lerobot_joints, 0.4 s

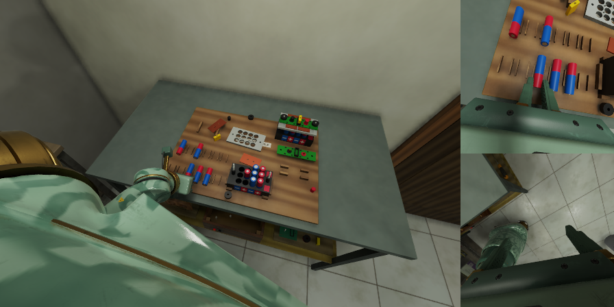R joints 8 42 12 115 152 165 114, 355 -434 145, 0 0 -100, 0 -100 0, 110. L joints -32 20 1 132 19 -75 55, 297 331 26, 53 17 -83, 31 -95 0, 17. Torso joints 363. Base. Head 32 55. Camera 118 39 609, 49 31 -82, 54 -84 0
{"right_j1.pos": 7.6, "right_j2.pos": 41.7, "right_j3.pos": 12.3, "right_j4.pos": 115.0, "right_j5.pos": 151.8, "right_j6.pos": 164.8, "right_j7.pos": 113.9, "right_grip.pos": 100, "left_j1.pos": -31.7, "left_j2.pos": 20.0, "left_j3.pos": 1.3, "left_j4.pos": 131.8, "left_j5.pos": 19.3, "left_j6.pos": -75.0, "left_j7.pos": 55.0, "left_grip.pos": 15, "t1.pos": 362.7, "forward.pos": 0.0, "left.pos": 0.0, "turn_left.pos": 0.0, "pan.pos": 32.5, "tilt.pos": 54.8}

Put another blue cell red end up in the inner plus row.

{"right_j1.pos": 7.6, "right_j2.pos": 41.7, "right_j3.pos": 12.4, "right_j4.pos": 115.0, "right_j5.pos": 151.8, "right_j6.pos": 164.8, "right_j7.pos": 113.9, "right_grip.pos": 100, "left_j1.pos": -31.3, "left_j2.pos": 19.8, "left_j3.pos": 2.0, "left_j4.pos": 133.6, "left_j5.pos": 21.4, "left_j6.pos": -78.2, "left_j7.pos": 55.4, "left_grip.pos": 0, "t1.pos": 362.7, "forward.pos": 0.0, "left.pos": 0.1, "turn_left.pos": 0.0, "pan.pos": 32.4, "tilt.pos": 54.8}
